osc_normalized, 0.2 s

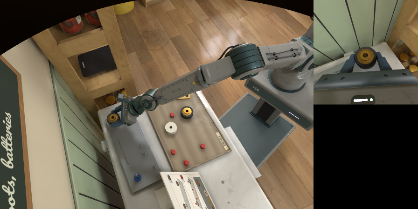R 779 -383 73, 62 -50 -60, -62 -78 1, 57. Base. Camera 869 106 919, -28 -42 -86, -75 66 -8

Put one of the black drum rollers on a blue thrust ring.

[-0.003, 0.004, -0.049, 0.000, 0.000, 0.000, 0.15, 0.000, 0.000, 0.000]
